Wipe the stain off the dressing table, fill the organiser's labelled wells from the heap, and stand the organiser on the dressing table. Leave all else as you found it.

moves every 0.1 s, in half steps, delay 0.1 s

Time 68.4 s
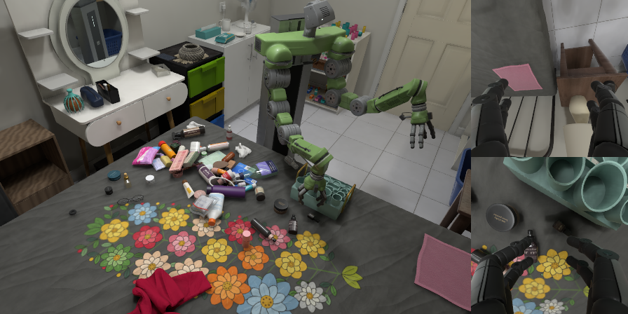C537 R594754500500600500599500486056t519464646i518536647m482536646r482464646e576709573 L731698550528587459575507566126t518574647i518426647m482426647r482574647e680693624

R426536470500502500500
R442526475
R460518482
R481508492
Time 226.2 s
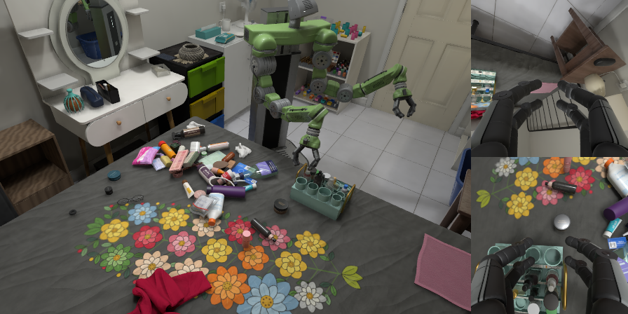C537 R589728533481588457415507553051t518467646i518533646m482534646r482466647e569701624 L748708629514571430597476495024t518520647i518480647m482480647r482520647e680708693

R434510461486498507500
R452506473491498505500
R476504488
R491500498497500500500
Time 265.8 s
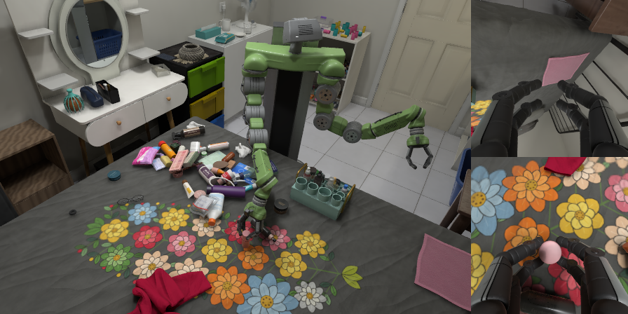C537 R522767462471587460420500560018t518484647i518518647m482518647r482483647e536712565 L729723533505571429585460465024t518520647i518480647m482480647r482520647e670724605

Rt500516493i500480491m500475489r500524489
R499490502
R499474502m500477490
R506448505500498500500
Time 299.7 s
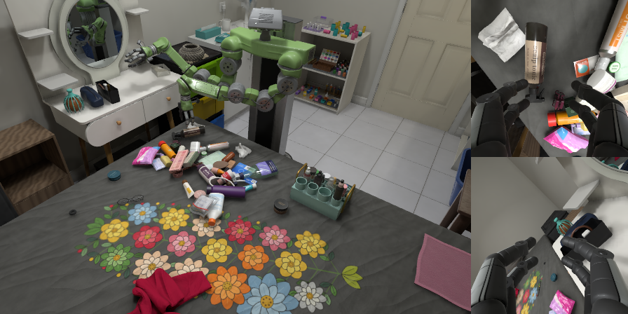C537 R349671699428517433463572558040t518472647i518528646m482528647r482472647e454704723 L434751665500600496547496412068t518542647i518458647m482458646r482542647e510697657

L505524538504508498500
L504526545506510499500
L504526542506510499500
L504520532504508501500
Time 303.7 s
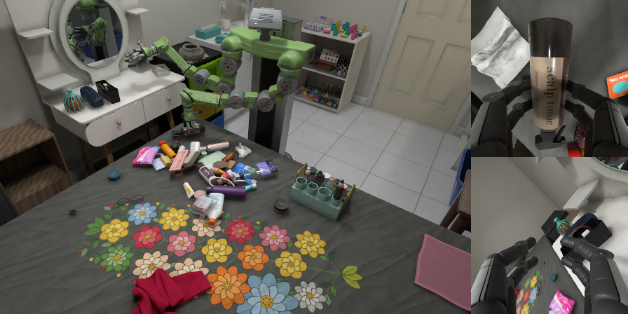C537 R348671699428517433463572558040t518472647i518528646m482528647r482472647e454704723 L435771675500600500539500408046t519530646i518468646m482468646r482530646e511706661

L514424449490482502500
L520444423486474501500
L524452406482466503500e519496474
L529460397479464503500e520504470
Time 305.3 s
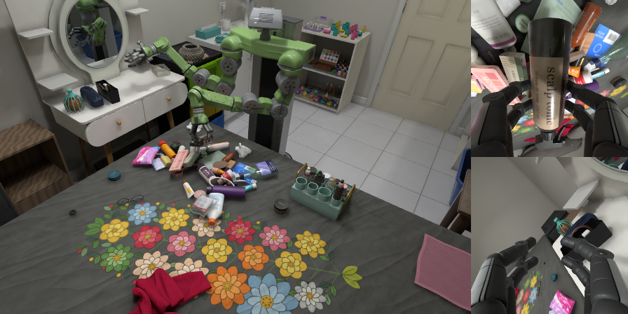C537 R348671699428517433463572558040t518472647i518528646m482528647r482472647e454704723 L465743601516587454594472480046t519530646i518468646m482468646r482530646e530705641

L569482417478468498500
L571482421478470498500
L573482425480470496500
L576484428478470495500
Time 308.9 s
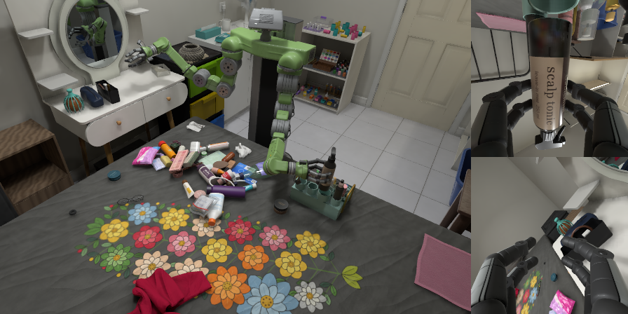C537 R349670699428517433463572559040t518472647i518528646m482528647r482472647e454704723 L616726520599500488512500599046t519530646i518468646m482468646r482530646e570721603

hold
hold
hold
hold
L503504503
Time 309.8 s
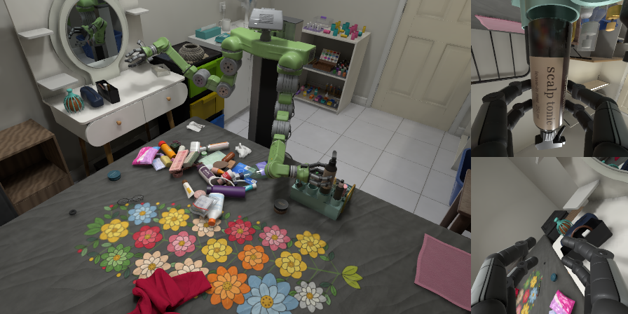C537 R349670699428517433463572559040t518472647i518528646m482528647r482472647e454704723 L618731521599500489511500599046t519530646i518468646m482468646r482530646e570723603

L503524503
L502530501i501547477m501547477r501455478
L502534501
L502538501i501547478m501547478r501455478
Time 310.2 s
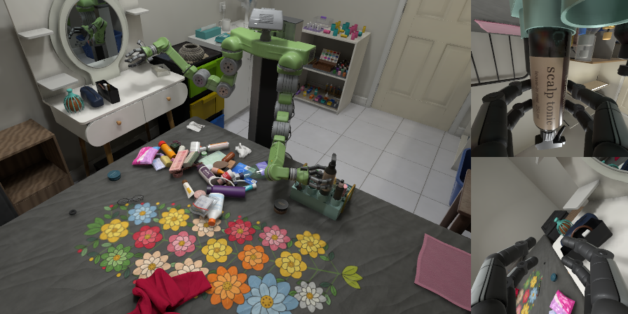C537 R349670699428517433463572559040t518472647i518528646m482528647r482472647e454704723 L618735521599500489511500599046t519530646i518468646m482468646r482530646e570724603

L502536501i501547478m501547478r501455478
L502524501i501547478m501547478r501455478e499500494
Li501547478m501547478r501455478e498496496
Li501547478m501547478r501455478
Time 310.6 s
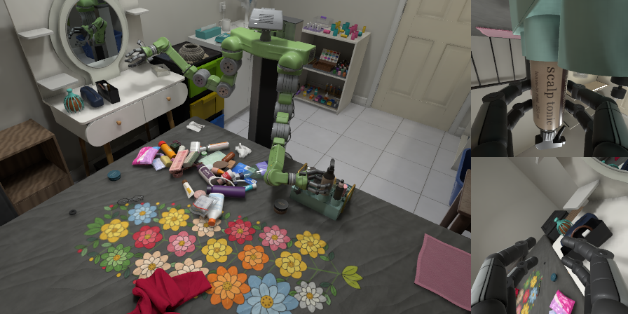C537 R349670699428517433463572559040t518472647i518528646m482528647r482472647e454704723 L618742521599500489511500599046t519530646i518468646m482468646r482530646e570725601

Li501547477m501547477r501455478
L500502500t500475492i501538486m501537486r501464486
Lt500491498i500514497m500514497r500487497
Lt500501500i500500501m500500501r500500501
Lt500501500i500499500m500499500r500501500
Lt500501500i500499500m500499500r500501500
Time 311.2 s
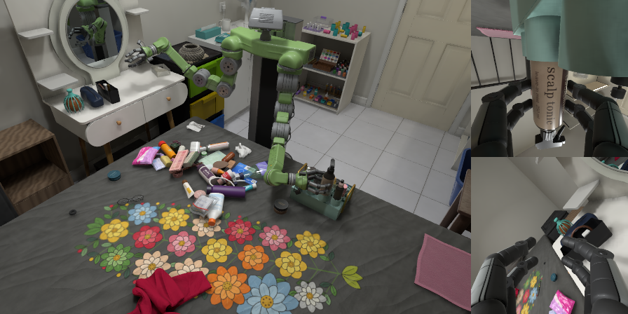C537 R349671699428517433463572558040t518472647i518528646m482528647r482472647e454704723 L618742521599500489511500599050t519532646i518466647m482466647r482532647e570725601

Lt500501500i500498500m500499500r500501500
Lt500504500i500497500m500497500r500503500
Li500497500m500496500r500504500
Li500498500m500497500
Lm500499500
L500500500t500501500
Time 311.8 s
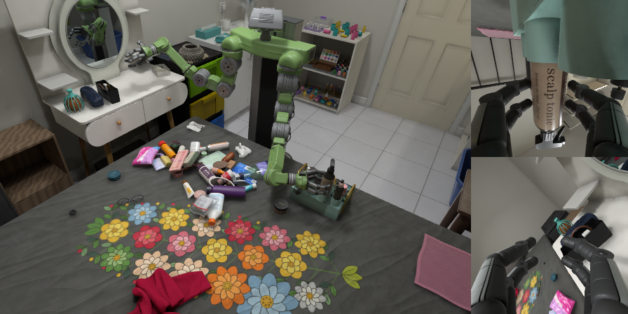C537 R349670699428517433463572559040t518472647i518528646m482528647r482472647e454704723 L618743521599500489511500599058t519537646i518463647m482462646r482537647e570725601

L487500503r500501500
L471498504
L445494506
L430488506
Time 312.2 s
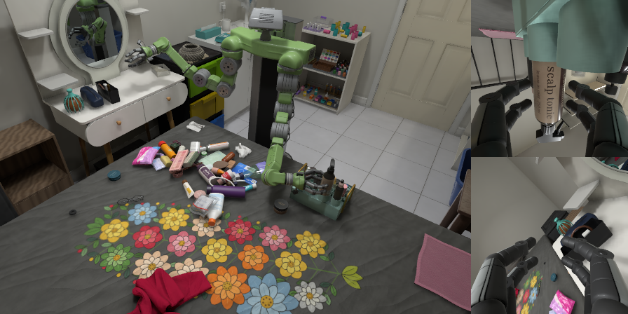C537 R349670699428517433463572559040t518472647i518528646m482528647r482472647e454704723 L613743521599500489511500599058t519537646i518463647m482462646r482537647e569725601

L437478507
L461470506
L482478503
hold
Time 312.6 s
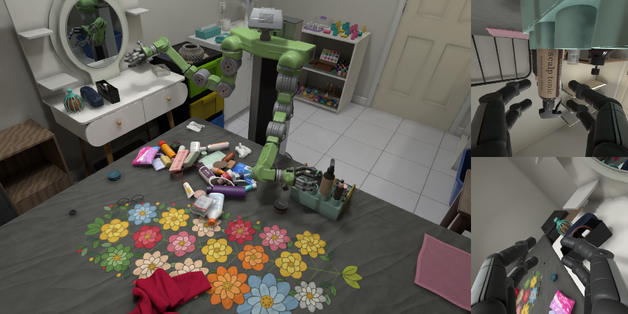C537 R349671699428517433463572559040t518472647i518528646m482528647r482472647e454704723 L602738523599500489511500599058t519537646i518463647m482462646r482537647e564724602

hold
hold
hold
L493482502503502503500i500501500r500499500
L479466503505504507500t500494500i500509499m500509499r500491499
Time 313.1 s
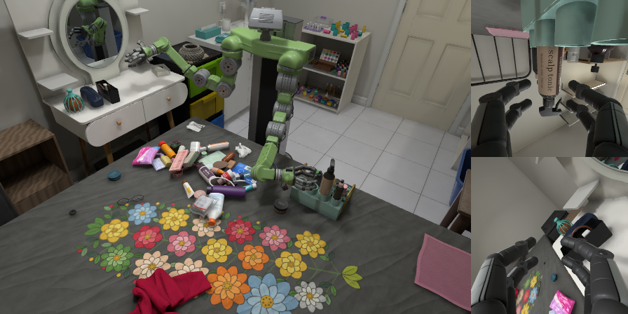C537 R349671699428517433463572559040t518472647i518528646m482528647r482472647e454704723 L602738523599500489511500599058t519537646i518463647m482462646r482537647e564724601

L454454506510510513500t500499500i500501500m500502500r500499500
L430452509519514518500
L409462515523518522500
L397480521526520525500
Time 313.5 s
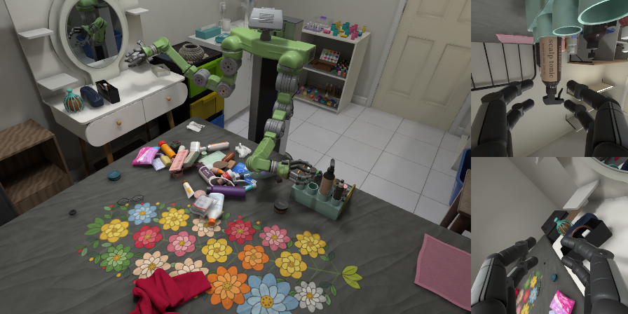C537 R349670699428517433463572559040t518472647i518528646m482528647r482472647e454704723 L592730524598509483518493598054t519535646i518466647m482466646r482534646e561721605

L394498524528522523500
L394506527529522522500
L396514531527522520500
L398516532527522520500
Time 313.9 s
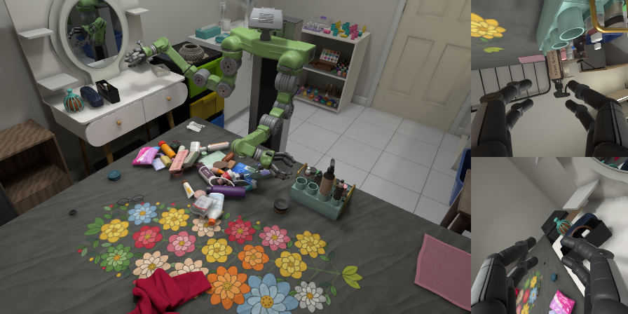C537 R349671699428517433463572559040t518472647i518528646m482528647r482472647e454704723 L570728528591529472535479591056t519536646i518464647m482465646r482536646e555718610

L401518535527524517500
L401520537527526517500
L403524541527526517500
L405524546527526515500
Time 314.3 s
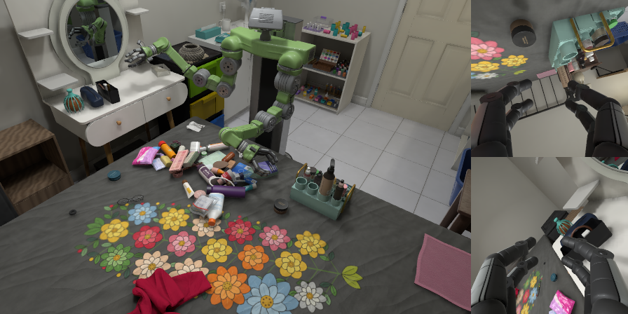C537 R348671699428517433463572559040t518472647i518528646m482528647r482472647e454704723 L548732535581546463554467578056t519536646i518464647m482465646r482536646e549716615

L405524548527528515500
L407524550528528513500
L408524554528528513500
L410522558527530512500
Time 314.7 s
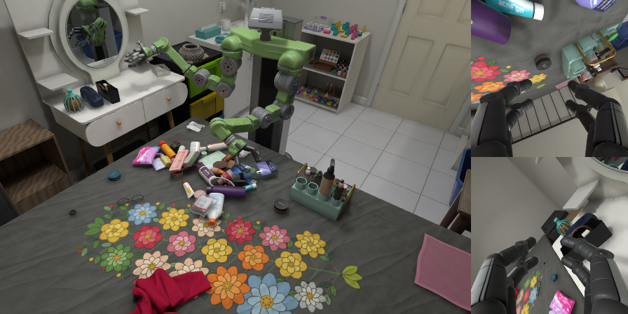C537 R349671699428517433463572559040t518472647i518528646m482528647r482472647e454704723 L525738547566562458573459555056t519536646i518464647m482465646r482536646e543712620

L413522560527532512500
L416522563527532512500
L418522567528532510500
L420520568526534509500
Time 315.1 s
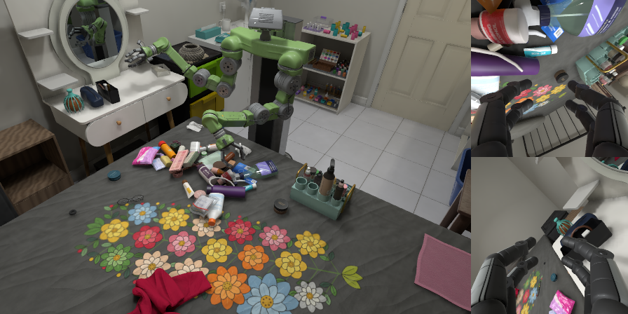C537 R349671699428517433463572559040t518472647i518528646m482528647r482472647e454704723 L508743558553573458585457532056t519536646i518464647m482465646r482536646e540710624

L423520571526534509500
L426520576526536509500
L431518580525538508500
L434518583525538508500
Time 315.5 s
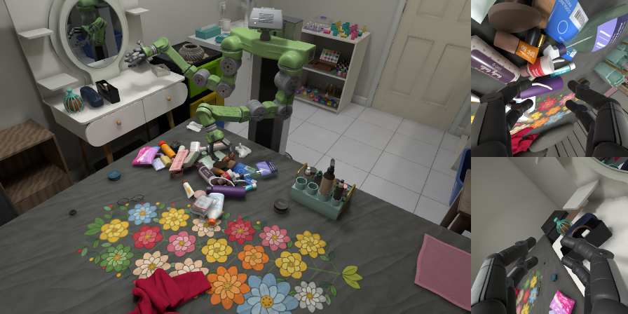C537 R348671699428517433463572559040t518472647i518528646m482528647r482472647e454704723 L491747573538584461591459502056t519536646i518464647m482464646r482536646e537708629

L438516584525538508500
L441516586525540508500
L447516591526542506500
L453516594526544506500
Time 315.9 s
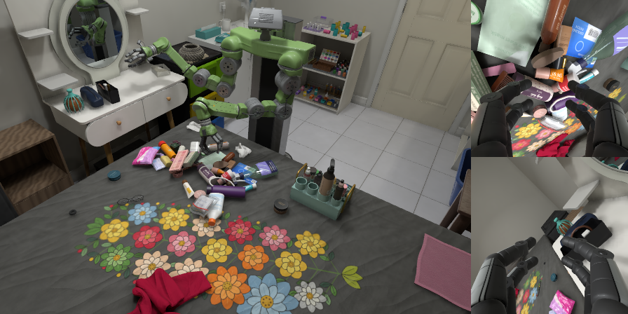C537 R349671699428517433463572559040t518472647i518528646m482528647r482472647e454704723 L477751591524591467589465469056t519536646i518464647m482464646r482536646e535708634

L459514596526546506500
L468512598528546507500
L478514601528550507500
Re500498500 L492516603528554507500e520526522
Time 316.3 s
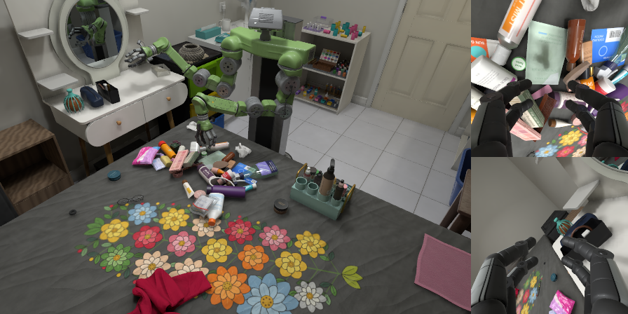C537 R348671699428517433463572558040t518472647i518528646m482528647r482472647e454704723 L468755612511597479574477436056t519536646i518464647m482464646r482536646e535709640

L514518592526554506500
L535518576525550505500
L544514547519538505500
L542512522513524503500
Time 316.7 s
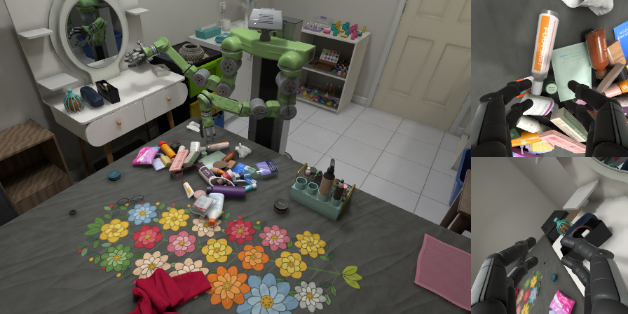C537 R349670699428517433463572558040t518472647i518528646m482528647r482472647e454704723 L471759633501600496541496409056t519536646i518464647m482464646r482536646e546716644

L526508506507512501500
hold
L503498500
hold
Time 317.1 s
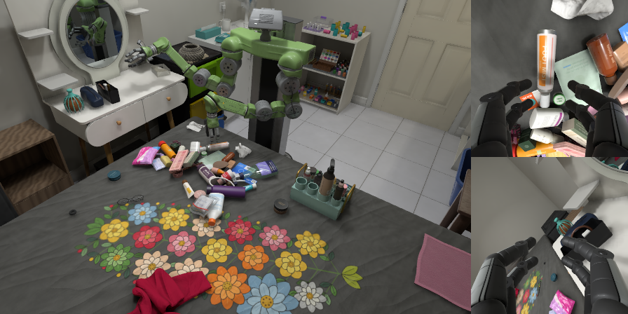C537 R349670699428517433463572558040t518472647i518528646m482528647r482472647e454704723 L475760635500600500534500406056t519536646i518464647m482464646r482536646e549717644

hold
hold
hold
L505514504
L506530508500502500500
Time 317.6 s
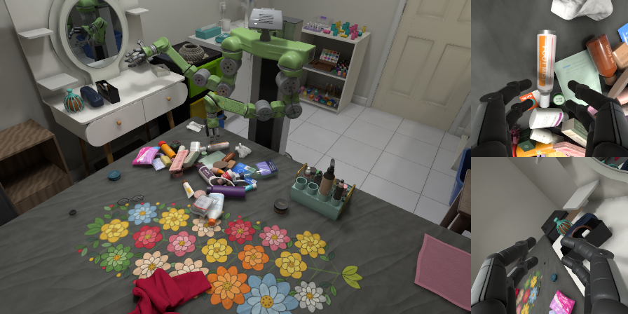C537 R349671699428517433463572559040t518472647i518528646m482528647r482472647e454704723 L475760635500600500534500406056t519536646i518464647m482464646r482536646e549717644

L510548513500504500500
L511560515500504500500
L508564512
L503558505
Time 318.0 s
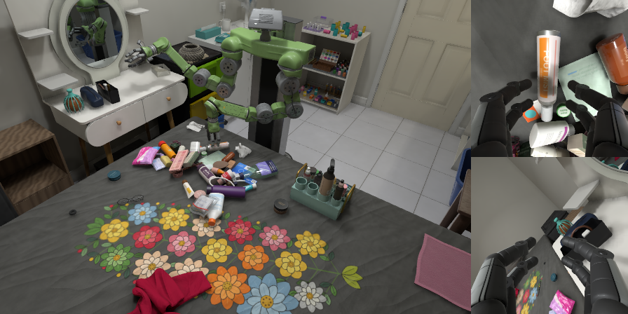C537 R349671699428517433463572558040t518472647i518528646m482528647r482472647e454704723 L477773638501600500532500405056t519536646i518464647m482464646r482536646e552724645

L503544500
L503532500
L503516500
hold
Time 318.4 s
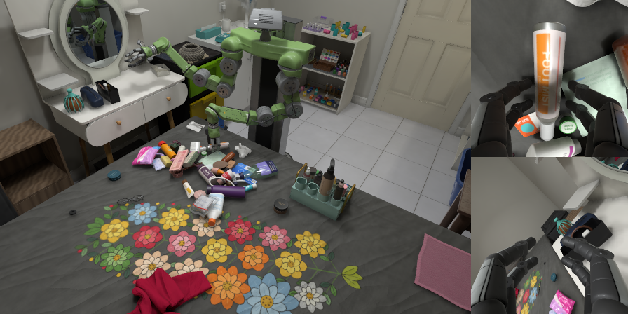C537 R349671699428517433463572559040t518472647i518528646m482528647r482472647e454704723 L477780638501600500532500405056t519536646i518464647m482464646r482536646e553728645

hold
Lt500498500i500503500m500503500r500497500
Lt500495500i500505500m500505500r500495500
Li500505500
Lt500496500i500505500m500505500r500495500
Lt500496500i500505500m500505500r500495500
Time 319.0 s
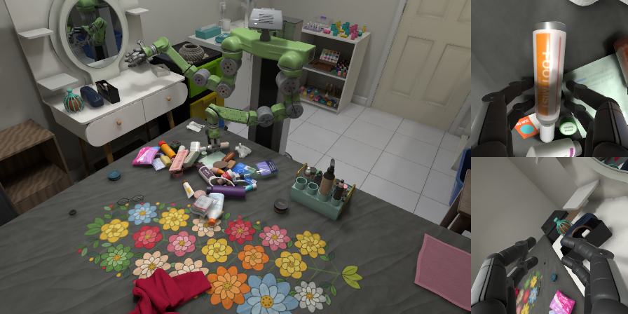C537 R349671699428517433463572558040t518472647i518528646m482528647r482472647e454704723 L477780638501600500532500405048t519532646i518468647m482468647r482532647e553728645

Lt500496500i500505500m500505500r500495500
Lt500496500i500505500m500499500r500495500
Lt500496500i500505500m500499500r500495500
Li500507498m500507498r500494498
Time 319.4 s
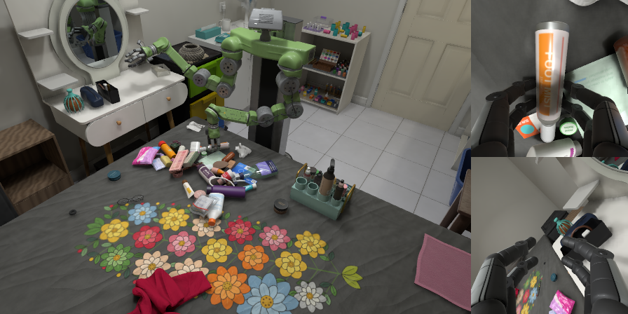C537 R349671699428517433463572558040t518472647i518528646m482528647r482472647e454704723 L477780638501600500532500405040t519528646i518472647m482472647r482527647e553728645

Lt500486496i500522492m500523493r500479493
Lt500477491i500536484m500536485r500467485
Lt500473489i500539482m500538483r500463482
L503498500
